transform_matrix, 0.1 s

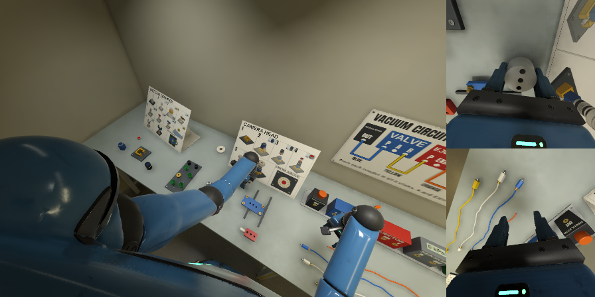R 438 -278 158, 0 0 -100, 71 70 0, 54. L 586 125 30, 0 0 -100, 97 -26 0, 56. Base. Camera 101 33 911, 57 28 -77, 44 -90 0
right matrix: -0.702 0.712 0.000 0.438 0.712 0.702 0.000 -0.278 0.000 0.000 -1.000 0.158; gripper: 0.054
left matrix: 0.257 0.966 0.000 0.586 0.966 -0.257 0.000 0.125 0.001 0.000 -1.000 0.030; gripper: 0.056
base: 0.000 0.000 0.000

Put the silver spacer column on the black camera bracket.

right matrix: -0.702 0.712 0.000 0.436 0.712 0.702 0.000 -0.278 0.000 0.000 -1.000 0.162
left matrix: 0.256 0.967 0.002 0.586 0.967 -0.256 0.001 0.124 0.001 0.002 -1.000 0.036; gripper: 0.046
